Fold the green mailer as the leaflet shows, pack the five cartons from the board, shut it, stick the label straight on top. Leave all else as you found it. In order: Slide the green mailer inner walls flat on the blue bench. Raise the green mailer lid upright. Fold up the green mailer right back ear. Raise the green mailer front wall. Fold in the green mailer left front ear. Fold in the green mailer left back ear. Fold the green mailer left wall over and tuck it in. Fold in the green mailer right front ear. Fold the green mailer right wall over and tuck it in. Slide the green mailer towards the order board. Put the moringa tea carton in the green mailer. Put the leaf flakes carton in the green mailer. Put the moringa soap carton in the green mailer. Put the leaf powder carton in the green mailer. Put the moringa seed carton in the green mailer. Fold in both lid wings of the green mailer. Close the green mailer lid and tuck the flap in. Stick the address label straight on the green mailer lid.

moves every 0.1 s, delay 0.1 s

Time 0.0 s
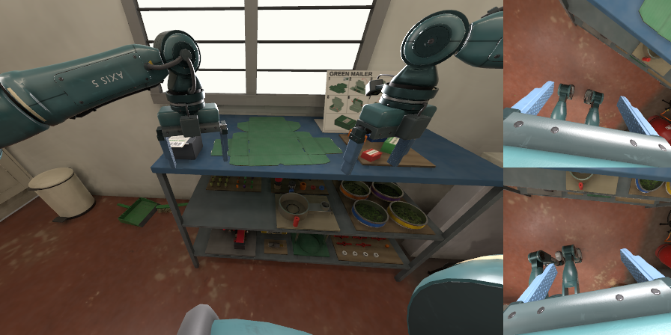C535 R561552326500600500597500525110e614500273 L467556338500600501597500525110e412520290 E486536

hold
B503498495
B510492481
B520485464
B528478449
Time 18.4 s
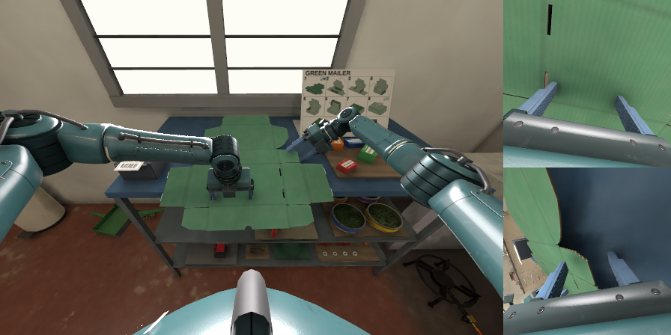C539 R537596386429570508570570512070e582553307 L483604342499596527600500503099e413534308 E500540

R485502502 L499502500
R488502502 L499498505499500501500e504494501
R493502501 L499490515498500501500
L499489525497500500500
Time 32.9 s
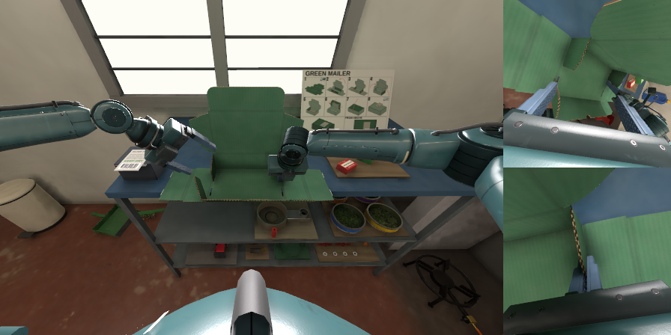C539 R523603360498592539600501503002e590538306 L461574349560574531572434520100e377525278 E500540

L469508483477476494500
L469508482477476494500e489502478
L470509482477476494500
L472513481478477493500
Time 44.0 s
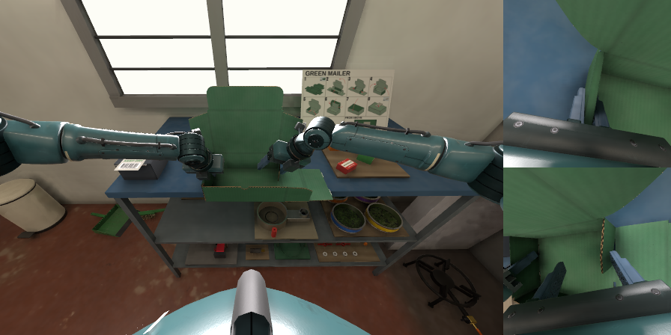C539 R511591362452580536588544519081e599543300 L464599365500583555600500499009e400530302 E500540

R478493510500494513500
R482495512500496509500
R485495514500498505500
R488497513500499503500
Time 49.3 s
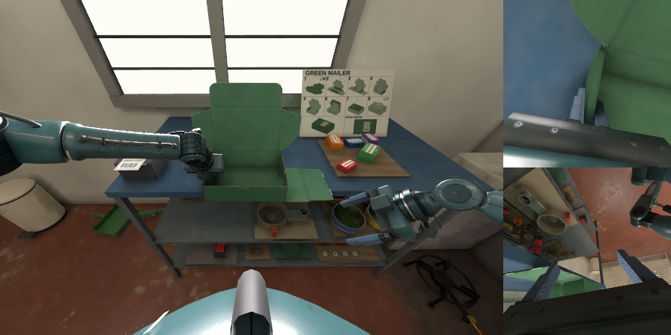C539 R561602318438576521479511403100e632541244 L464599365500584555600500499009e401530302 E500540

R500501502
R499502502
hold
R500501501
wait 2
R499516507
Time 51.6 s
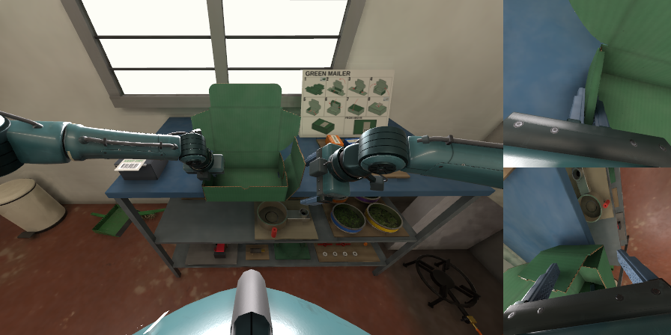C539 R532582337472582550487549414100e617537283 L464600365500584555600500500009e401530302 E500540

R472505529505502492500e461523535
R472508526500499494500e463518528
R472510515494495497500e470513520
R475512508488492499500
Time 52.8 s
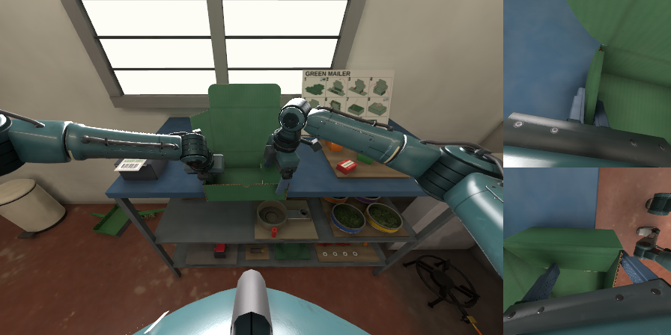C539 R514592349486599506529510405100e586547307 L464600365499584555600500501010e401530303 E500540

R512503493497479490500e498494501
R513503498498478493500
R512504502498477497500
R510504503499482499500
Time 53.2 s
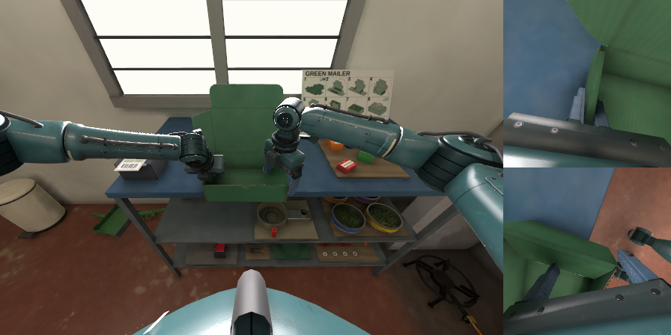C539 R519592346499600501557501418100e584544308 L465600365501584555600500499009e401530302 E500540

R506503502499491499500
hold
hold
R504505510507486499460
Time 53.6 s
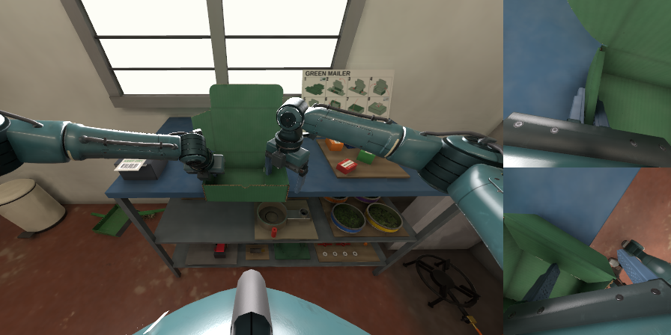C539 R521593347500600500571500429100e585544307 L465600365501584555600500499009e401530302 E500540

R506508519515472497460
R504507523518468495460
R501505524519468493500
R497503523520472491500e505494498
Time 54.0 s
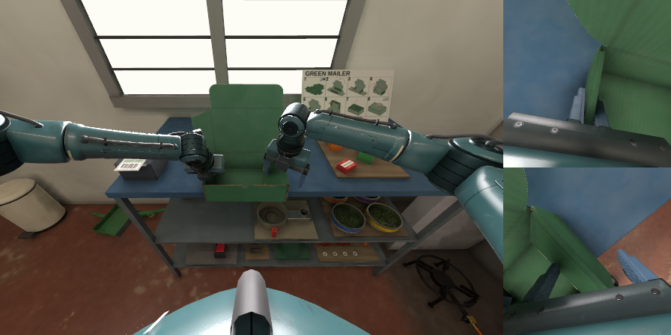C539 R522594353500598519590508457099e588544306 L464600365501584555600500499009e401530303 E500540

R495503521520476491500
R496506518518482492460
R498510515515489494461
R502513511509495496500
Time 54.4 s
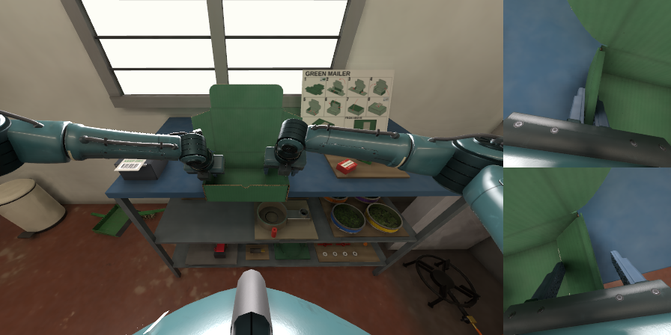C539 R521596362500588547600503495075e589543306 L465600365501584555600500499009e401530303 E500540

R505514509
R505509506
R502504502500500500500
R501502501
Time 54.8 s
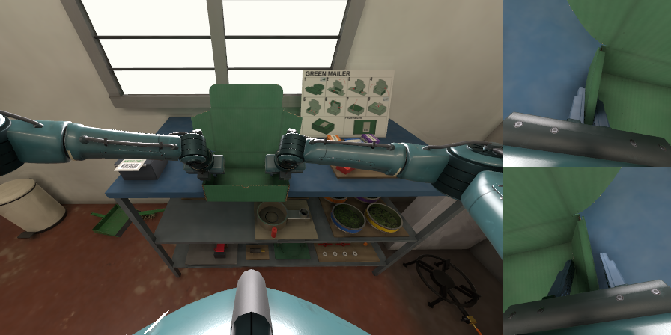C539 R522600365501584554600500499045e590546305 L464600365501584555600500499009e401530302 E500540

hold
R501502501500500500460
R501501501500500500460
R502500501500500500460
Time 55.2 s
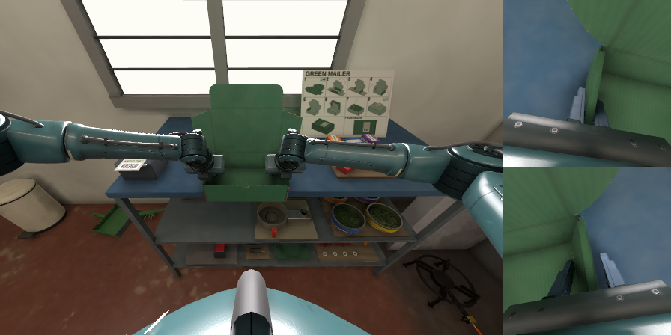C539 R522600365500584555600500500041e590546305 L465600365501584555600500499009e401530303 E500540

R502500501500501500463
R505500502
R504500501
R502500501500500498500
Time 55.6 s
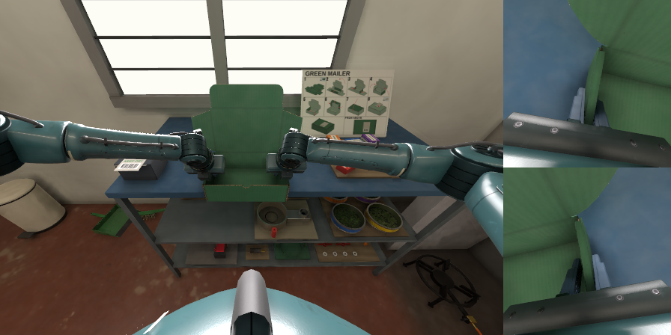C539 R522600365499584554600502499017e591546305 L465600365501584555600500499009e401530303 E500540

hold
hold
hold
R498505500500500499497
R498509500
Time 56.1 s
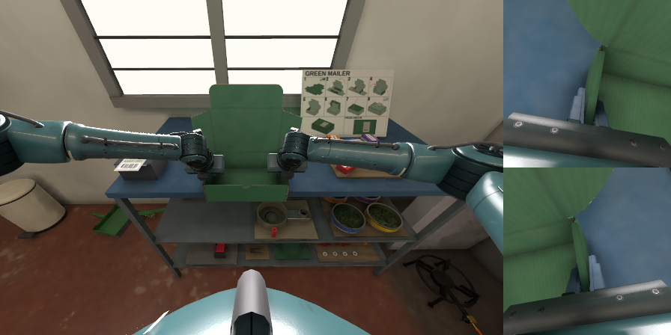C539 R523599365500584554600501499009e591546304 L464600365500584555600500499009e401530303 E500540

R498514500
R498517500500500499507
R498518500
hold
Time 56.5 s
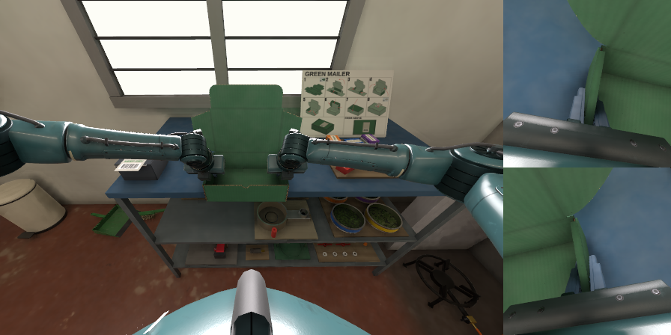C539 R523600366500584554600500499010e591547305 L464600366501584554600500499009e401530303 E500540

hold
hold
R499511501501500500490 L499509501501500501490
R500507502 L499505502
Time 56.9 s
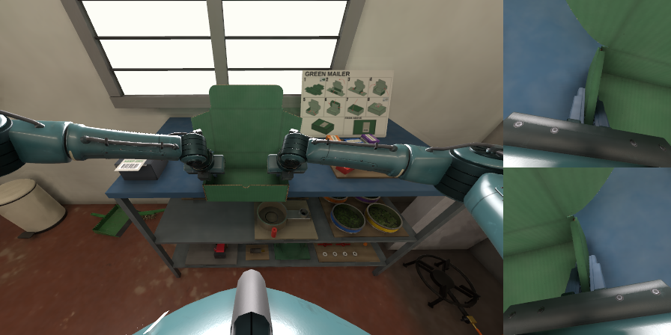C539 R523601366500584554600500499009e591547305 L464600366500584554600500499009e401530303 E500540

R500504502 L500502503
R501501503 L501499503501499500500
R501500502501499499500 L501498503
L501497501
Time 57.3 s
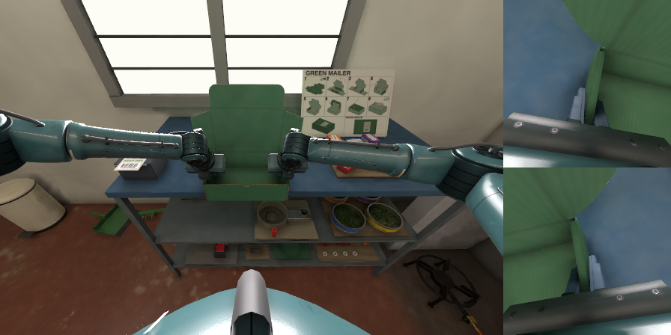C539 R524600365500584554600501499009e591546304 L465600365500584555600500499009e402530302 E500540

R502495496 L502493497
R505490493 L505489494
R508490489e510492495 L508490490
R510494486e511493494 L510493487
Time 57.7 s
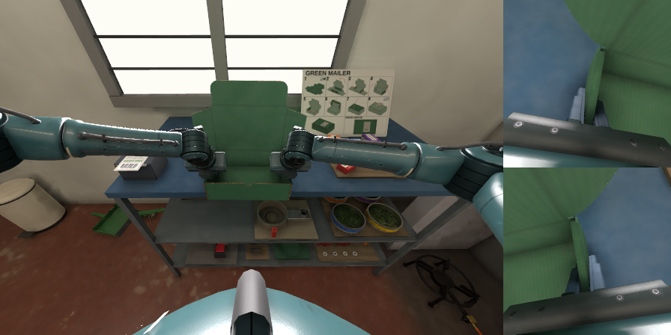C539 R525597364500584555600501499009e593545303 L467596364500583555600500499009e402528302 E500540

R507497491e507496496 L507497491
R502500497e502498499
hold
hold
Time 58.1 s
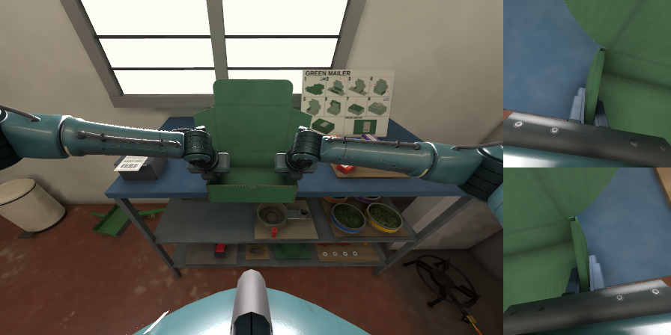C539 R528596360500584555600501500009e597544301 L469595361500583555600500499009e403527302 E500540

hold
B500498502
B502493505
B505488508
R501501500 B507483510
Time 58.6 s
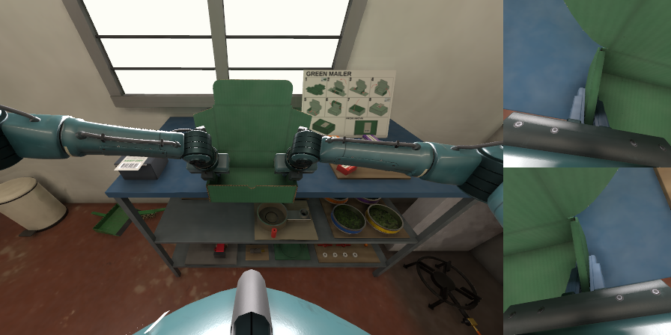C539 R528596361500584555600500500009e596544301 L469595361500583555600500499009e402527303 E500540

B508479513
B509475516
B511471519
B512469520
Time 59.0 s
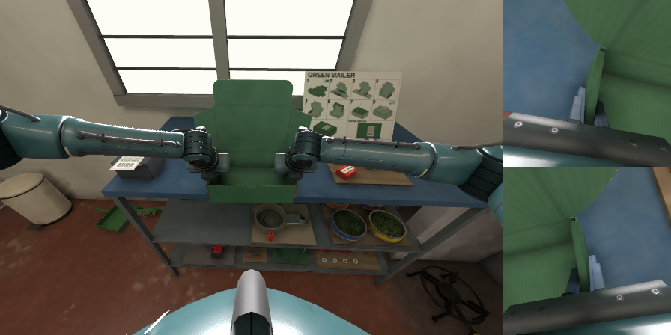C539 R528596360500584555600500500009e596544300 L469595361500583555600500499009e402527303 E500540

B513466521
B514465522
B515464524
B515464524
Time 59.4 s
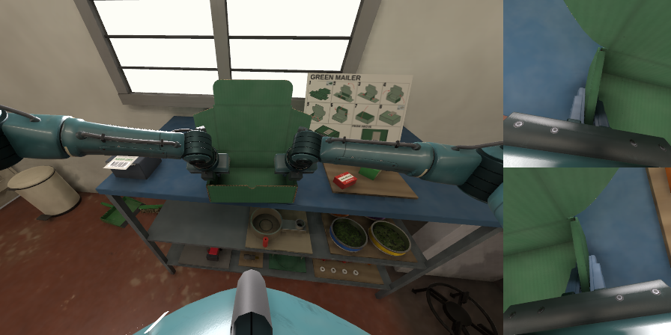C539 R528596360500584555600501500009e595544299 L469595361500583555600500499009e401527303 E500540

B514464523
B513465522
L500499500 B513467521
B512469520
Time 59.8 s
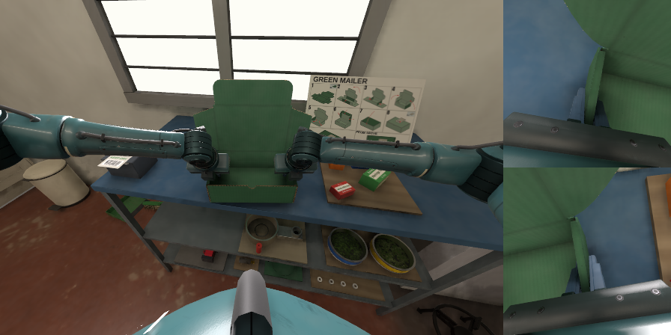C539 R528596360500584554600501500009e595544300 L469596361500583555600500499009e401527303 E500540

B511472518
B509476515
R500500499500500499500 B508480513
B506485510
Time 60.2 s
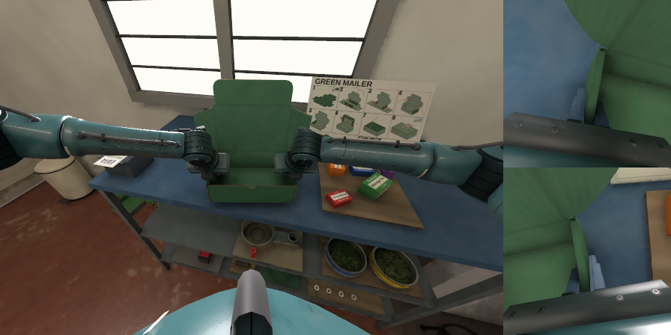C539 R528596360500584554600501500009e596544300 L469595361500583555600500499009e402527303 E500540

B504490507
B502494504
hold
hold
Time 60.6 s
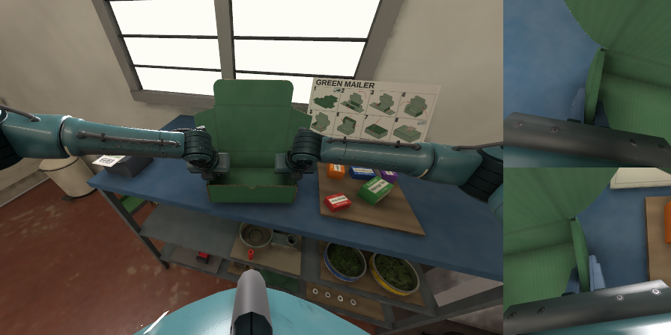C539 R528596360500584554600501499009e597544301 L469595360500583555600500499009e402527302 E500540

hold
R499504499500500500500 L499504499500500500500
R499507499 L499507499
R499509499500499499500 L499509499499499500500
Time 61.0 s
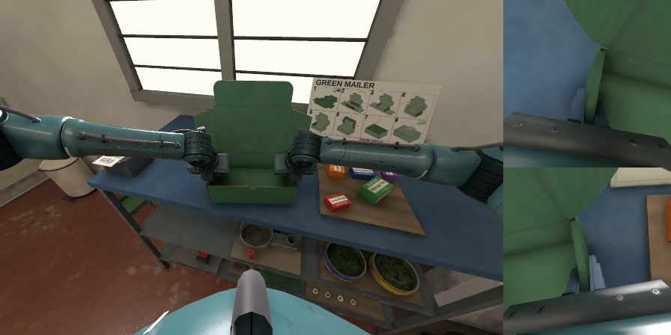C539 R527598360500584554600501499009e597544301 L469597360500583555600500499009e402528303 E500540

R499508499 L498508499
R499505499 L498505499
hold
L500500500
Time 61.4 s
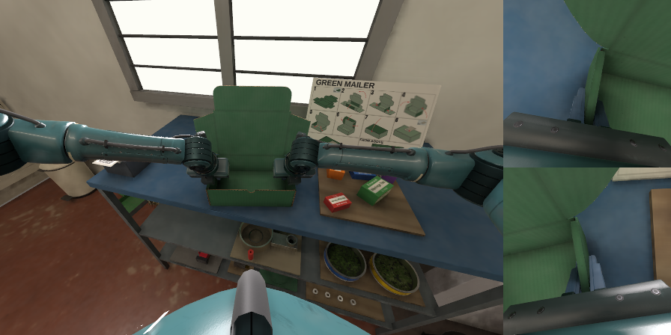C539 R527600360500584554600501499009e596546301 L468599360500584555600500499009e402529303 E500540

hold
R500500500500499498523 L499500500500499500523
R502501500501499495500 L498502500500499503500
R504504500501500492500 L496504500500499507500
R505510500500500491500 L496509500500500509500
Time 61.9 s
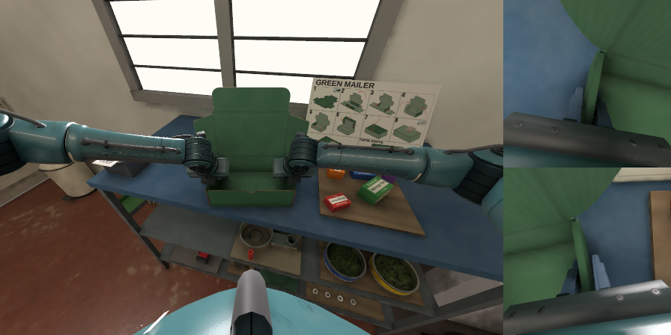C539 R527600360502584554600498500023e596545302 L468600360498584555600502500020e403530303 E500540

R505515500500500491500 L495514500499500509500
R504515500500500494500 L496514500499500506500
R503515500500500497500
hold
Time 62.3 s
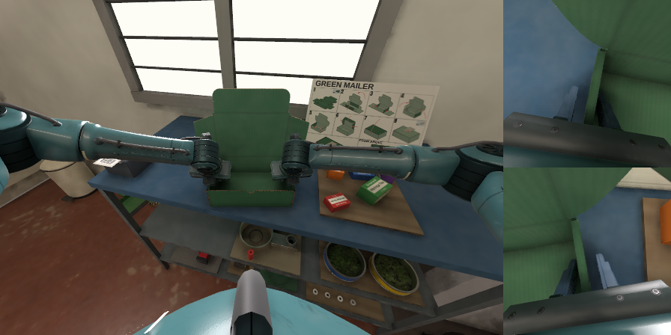C539 R529601361510584554599487500032e592545304 L466601361490583554599512500032e406529306 E500540

R502511500501500500500 L499509501
R500497499501500504500 L501495499500500497500
R498481496500500507500e511491494 L503479496499500492500e487489491
R498466492499501507500e511483494 L502465491498499492500e486482489
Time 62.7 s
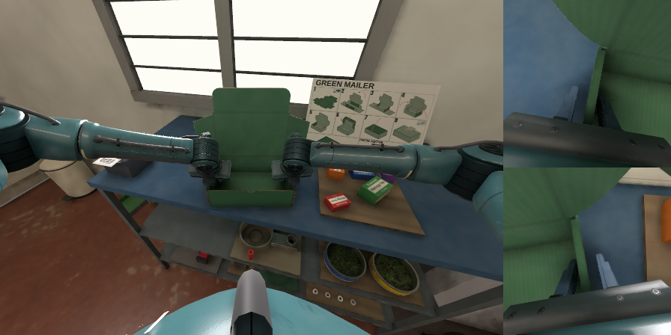C539 R529601359509585551599490501032e593544303 L467600359491585552599510500032e405529304 E500540

R499461486496501506500 L501461485495500495500e488480489
R501463484493500504500 L500464483493500497500e490483490
R501467484493500503500 L499467484493500497500e491485490
R501479490 L499479490495500498500
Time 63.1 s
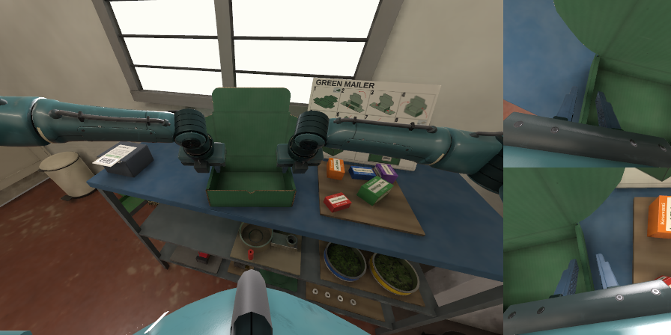C539 R528585354501589546600498500032e598537301 L467584354499589546600502500032e400521299 E500540

R500493497498500500500
hold
hold
hold
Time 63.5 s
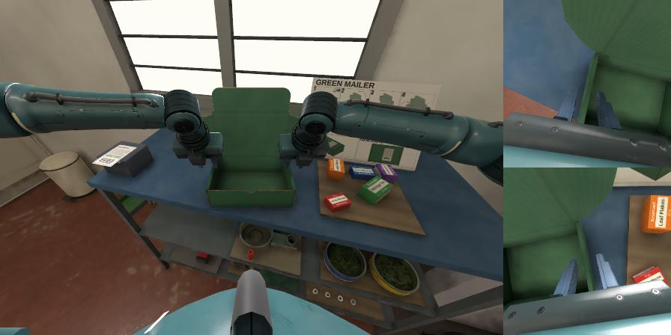C539 R528580351500591542600500501032e598535300 L467579351500591542600500500032e398519298 E500540

hold
R501501499 L500501500
hold
hold
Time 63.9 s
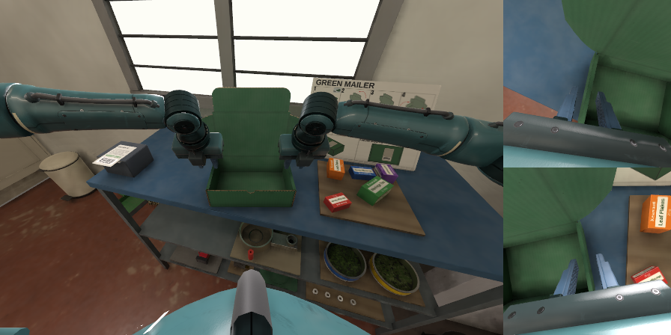C539 R529580351500591542600500500032e598535300 L467579351500591542600500500032e399519298 E500540

hold
R524499496498511501540 L491489501502511499500
R547497492497521502500 L483477502504522498500
R554496489496525503500 L480472502505525498500
R554497490496525503500 L480473504504525498500
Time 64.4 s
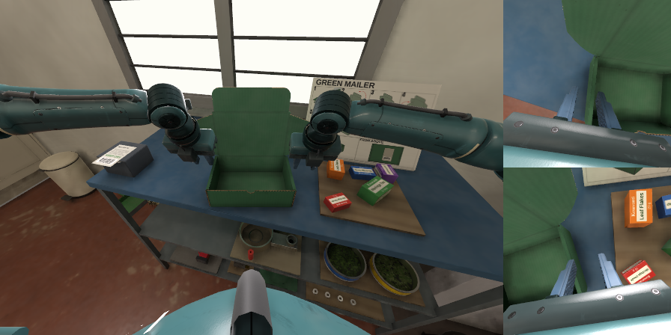C539 R539579349505592539599501485043e604535296 L463574352508589544599499484032e392519293 E500540

R555497490496525502500e524496475 L481474505504526498500
R554496490496525502500 L483476506504526498500
R555496490495525502500 L485478508504526498500e488503486
R555497490495525502500 L489481511504526497500
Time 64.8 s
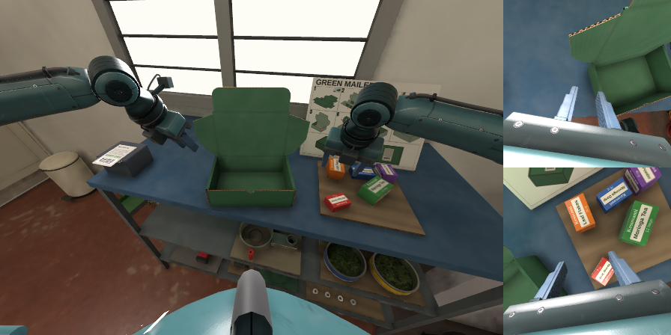C539 R563578345515594530586503449072e615534285 L455563354528586543585498447032e381522283 E500540

R555497491496525502500 L493483514503526497500
R550498491496523502500 L495486516503526497500
R531499494497514501500 L498487519503526497500
R509499498 L499489520502526497500
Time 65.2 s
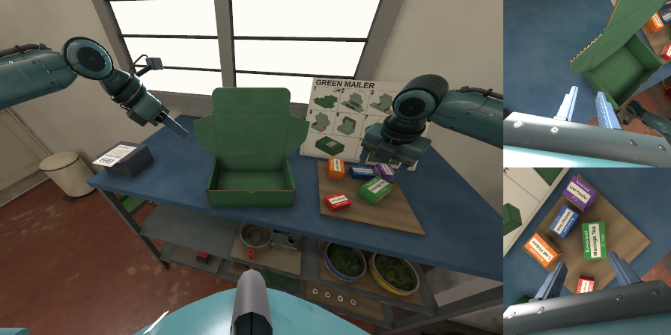C539 R586576340520597517561501421072e623535274 L451555359547582532558498419032e381524283 E500540

L499490520502526496500
R500500501 L500489521502525496500
L501489520503524497500
L500490519503523497500
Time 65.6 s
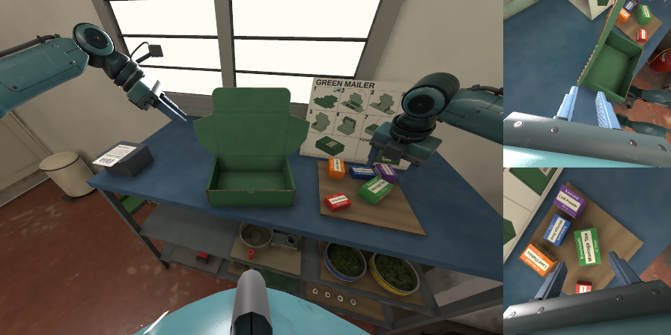C539 R589576340520597515558500419072e623535273 L450550368560579512523498403032e391526294 E500540

L500494512502515498500
hold
L499500501500500500500
Le500496499
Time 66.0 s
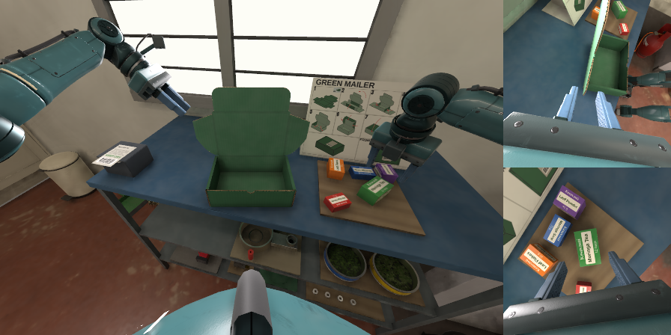C539 R589576340520597515558500419072e623535273 L451547373564577500499500400032e402525302 E500540

L499500501500500500500
hold
L500500500
R500502500500501500500
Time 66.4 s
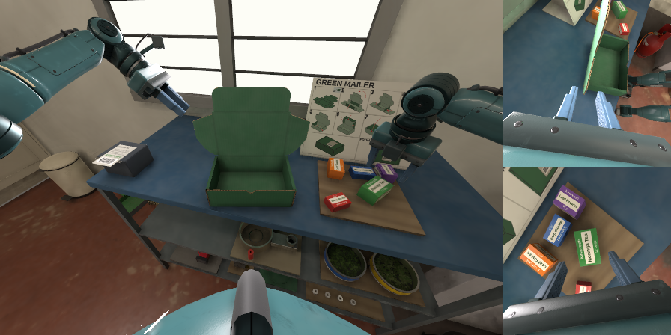C539 R589576340520597515558500419072e623535273 L451547373565576499499500400032e403524302 E500540

R503519502500504500500
R506540504500506500500
R507541504500505500500e501510499
R506529503e501505499
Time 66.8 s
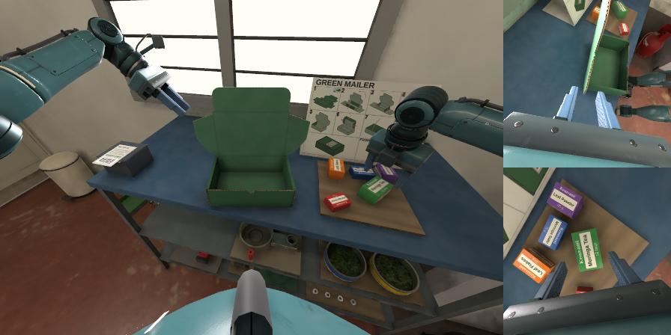C539 R590585341521597514554500416072e623538273 L451547373564576500499500400032e403524302 E500540

R504519502e501503498
R504518502
R503513502
hold
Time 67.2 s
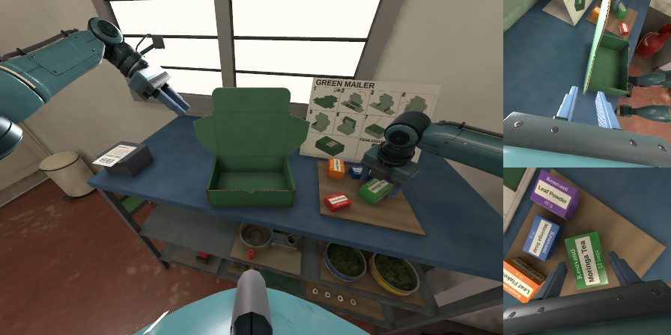C539 R592596342521597513552500415072e623540273 L451547373564576500499500400032e403524302 E500540

R500500500
hold
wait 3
R500499500
hold
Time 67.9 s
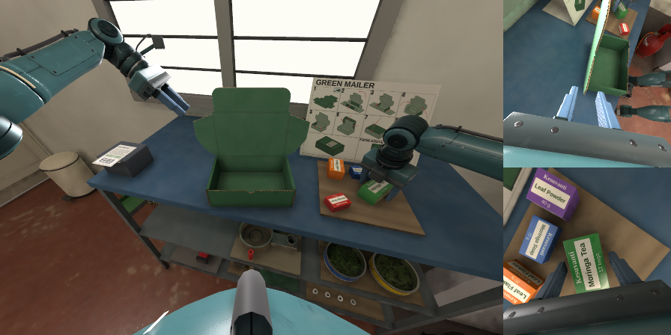C539 R593597342521597513552500415072e623541273 L451547373564576500499500400032e403524302 E500540

hold
hold
R500500500500500500467
hold
hold
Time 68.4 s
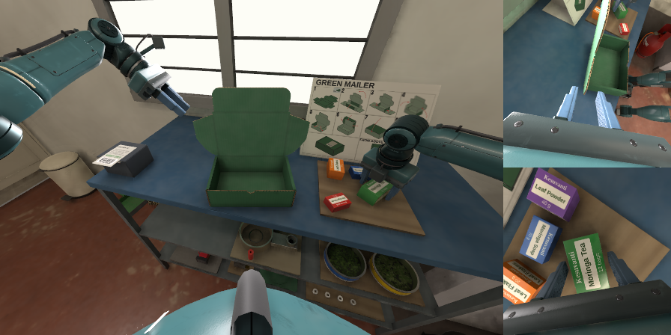C539 R593597342521597513552500415064e623541273 L451547373564576500499500400032e403524302 E500540

hold
hold
hold
R500491500
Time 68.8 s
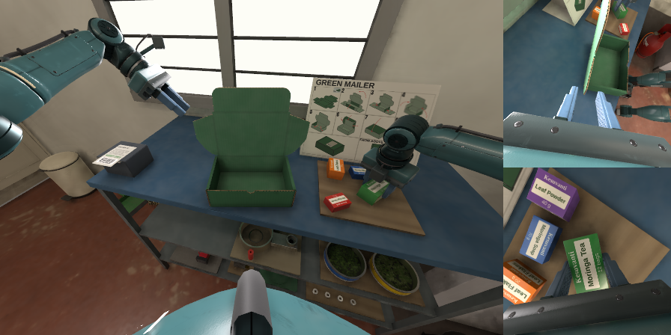C539 R593597342521597513552500415050e623541273 L451547373564576500499500400032e403524302 E500540

R500467500
R496448501500498500500
R487445503500494500500
R475455506500487500500
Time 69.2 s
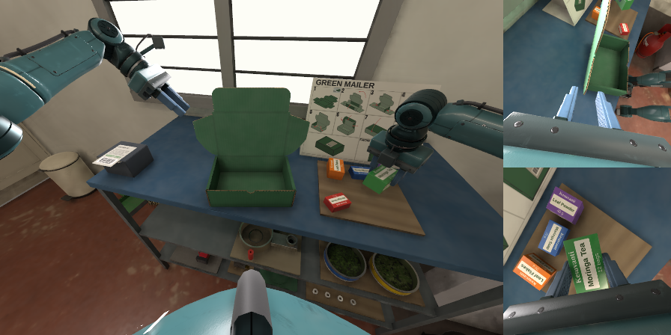C539 R591581343521597514554501416050e623537273 L451547373564576500499500400032e403524302 E500540

R461475510500478499500e487487519
R450492512500472499500
R445500513500471500500
R445502513500471501500
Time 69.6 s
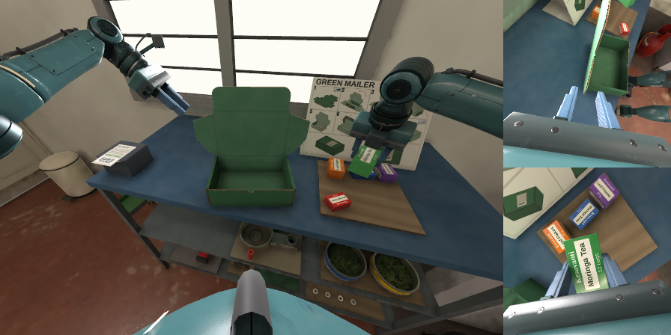C539 R573571347516597521580500440050e617532281 L451547373564576500499500400032e403524302 E500540

R444503512500471500500
R443503512500473500500
R442503513501478501500e469497527
R443503512501484501500
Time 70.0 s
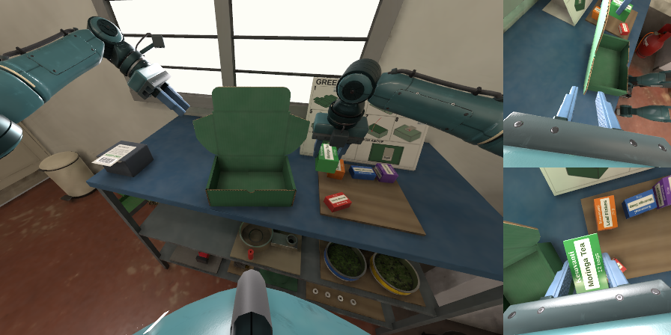C539 R548572352506597525597500478050e606532294 L451547373564577500499500400032e403524302 E500540

R441502511500488500500
R442504511500491500500
R443506510501493500500
R454506508501494500500e463500515
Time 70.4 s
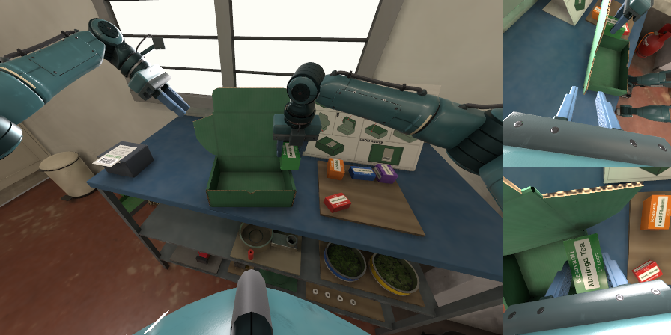C539 R522574357501597525600500495050e589532305 L451547373564577500499500400032e403525302 E500540

R477503504e482497506
R494501501
hold
R501499500
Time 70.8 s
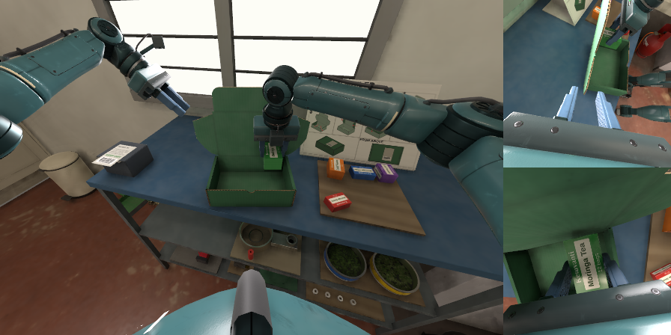C539 R513575358500597526600500499050e579531309 L451547373564577500499500400032e403524302 E500540

hold
hold
R501500501
hold
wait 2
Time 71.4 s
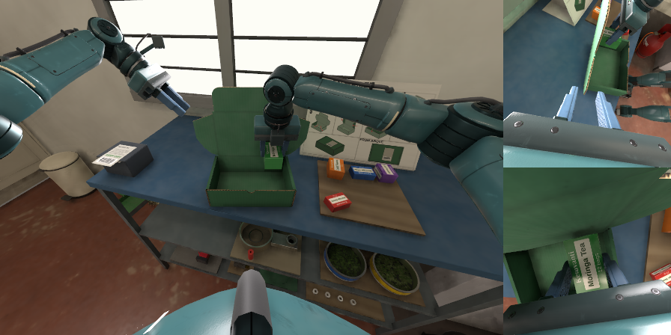C539 R513575359500597526600500499050e579531309 L451547373564576500499500400032e403524302 E500540

R500521498
R500541497
R500545498
R500538500
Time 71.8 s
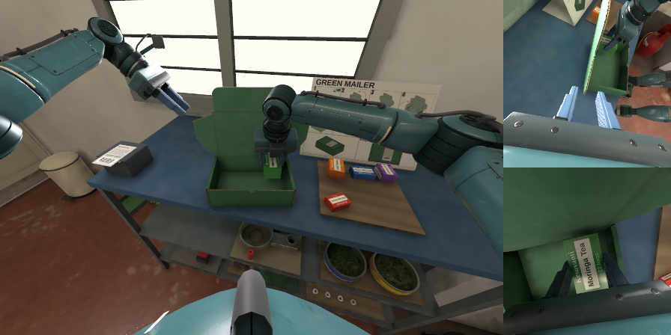C539 R513587358500597526600500499050e580536309 L451547373564576500499500400032e403524302 E500540

R500527504
R501517508
R500508506
R500502502
